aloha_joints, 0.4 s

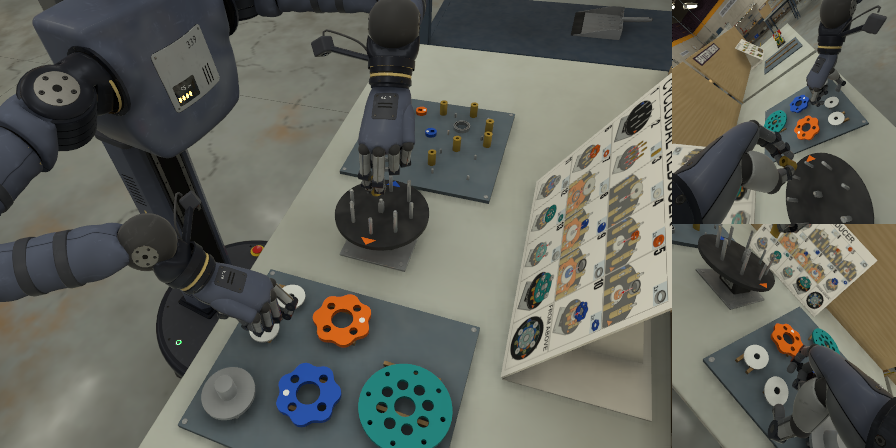R joints 57 82 -64 128 67 -53 25, 449 -286 33, 0 0 -100, 90 43 0, 32, tips 15 15 108, 16 79 109, 6 43 75, -10 40 66, -22 39 60. L joints 89 21 -74 90 90 -65 -1, 534 -60 167, 1 -5 -100, -34 94 -5, 5, tips 15 -38 124, 24 -59 125, 5 -58 125, -10 -43 56, -22 -42 51. Torso joints 641. Base. Camera 830 -571 707, -41 55 -73, 85 51 -9
[1.557, 0.368, -1.297, 1.575, 1.578, -1.143, -0.013, 0.06, 0.015, -0.038, 0.124, 0.024, -0.059, 0.125, 0.005, -0.058, 0.125, -0.010, -0.043, 0.056, -0.022, -0.042, 0.051, 0.994, 1.431, -1.120, 2.236, 1.172, -0.923, 0.445, 0.33, 0.015, 0.015, 0.108, 0.016, 0.079, 0.109, 0.006, 0.043, 0.075, -0.010, 0.040, 0.066, -0.022, 0.039, 0.060, 0.641, 0.000, 0.000, 0.000]

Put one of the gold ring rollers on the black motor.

[1.512, 0.334, -1.344, 1.584, 1.510, -1.078, 0.024, 0.00, 0.017, -0.056, 0.116, 0.022, -0.049, 0.122, 0.005, -0.050, 0.121, -0.010, -0.042, 0.056, -0.021, -0.041, 0.051, 0.990, 1.432, -1.123, 2.235, 1.168, -0.916, 0.445, 0.33, 0.015, 0.014, 0.108, 0.016, 0.079, 0.109, 0.006, 0.044, 0.075, -0.010, 0.041, 0.066, -0.021, 0.039, 0.060, 0.643, 0.000, 0.000, 0.000]
